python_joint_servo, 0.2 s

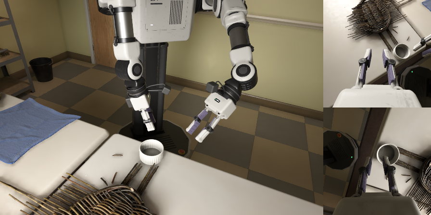R joints 121 4 105 59 -19 -129, 546 -202 126, 12 30 -95, 93 -37 0, 30. L joints 102 -21 46 67 -46 -101, 715 -118 197, 17 -72 -67, -97 -23 0, 30. Torso joints 682. Camera 1154 -412 628, -77 31 -56, 35 94 4
right.servo_j([2.115, 0.077, 1.838, 1.028, -0.325, -2.247])
right.gripper.move(0.030)
left.servo_j([1.778, -0.359, 0.805, 1.161, -0.807, -1.764])
left.gripper.move(0.030)
torso.move(0.682)

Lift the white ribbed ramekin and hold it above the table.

right.servo_j([2.123, 0.078, 1.842, 1.014, -0.325, -2.235])
left.servo_j([1.785, -0.360, 0.811, 1.164, -0.808, -1.764])
torso.move(0.657)
